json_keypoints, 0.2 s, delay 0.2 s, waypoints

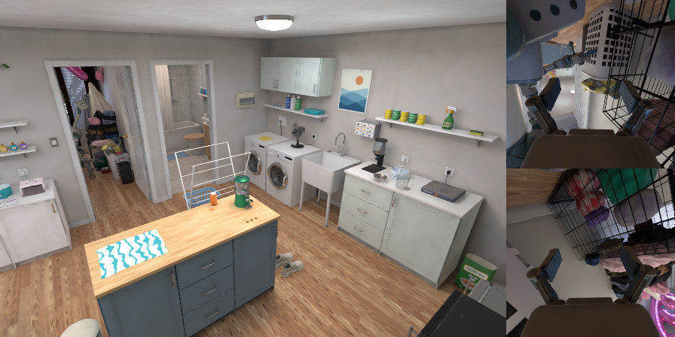R 434 -94 314, 48 83 -29, -73 56 41, 96. L 222 246 364, 46 -84 -29, 87 49 -5, 96. Base. Camera 212 -5644 2173, 51 76 -39, 83 -56 0
{"right": {"points": [376.8, -193.4, 348.4, 476.2, -126.0, 290.7, 392.0, -61.5, 337.7]}, "left": {"points": [167.7, 346.8, 399.0, 272.9, 274.2, 361.2, 171.9, 217.5, 367.2]}, "base": [0.0, 0.0, 0.000]}

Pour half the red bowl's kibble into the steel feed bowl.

{"right": {"points": [361.8, -194.0, 335.4, 437.6, -135.0, 245.2, 397.1, -67.9, 320.9]}, "left": {"points": [167.7, 347.0, 398.9, 272.9, 274.4, 361.2, 172.0, 217.7, 367.0]}}
